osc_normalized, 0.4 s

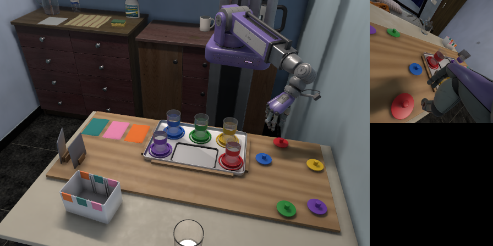R 547 282 950, 1 -1 -100, 73 -68 1, 36, tips 15 20 122, 23 71 123, 6 72 123, -8 31 78, -18 32 71. Base. Camera 1564 181 1662, -77 -22 -60, -29 96 2

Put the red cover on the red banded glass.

[-0.046, 0.190, -0.236, -0.001, 0.000, 0.025, 0.32, 0.000, 0.013, -0.002, 0.000, 0.000, 0.000, 0.000, -0.009, -0.002, 0.000, 0.000, 0.000, 0.000, 0.000, 0.000, 0.000, 0.000, 0.000]
